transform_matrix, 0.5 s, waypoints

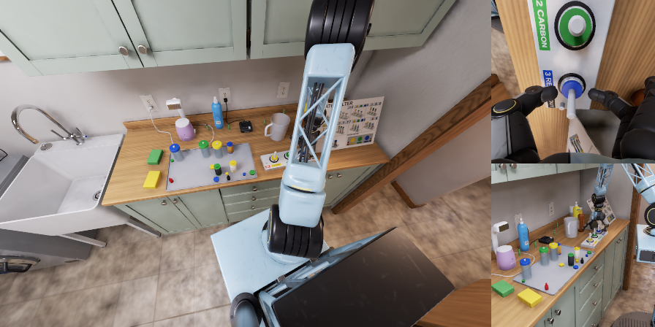R 455 -426 948, -2 -10 -99, 98 -19 0, 52, tips 0 -39 161, 30 123 157, 0 37 163, -30 124 158. Camera 6 173 1732, 53 -24 -81, -41 -91 0
matrix: 0.191 0.981 -0.020 0.455 0.976 -0.192 -0.101 -0.426 -0.103 0.000 -0.995 0.948; gripper: 0.052; thumb: 0.000 -0.039 0.161; index: 0.030 0.123 0.157; middle: 0.000 0.037 0.163; ring: -0.030 0.124 0.158

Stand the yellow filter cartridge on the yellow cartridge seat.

matrix: 0.208 0.978 -0.021 0.454 0.973 -0.209 -0.101 -0.415 -0.103 0.001 -0.995 0.996; index: 0.030 0.124 0.157
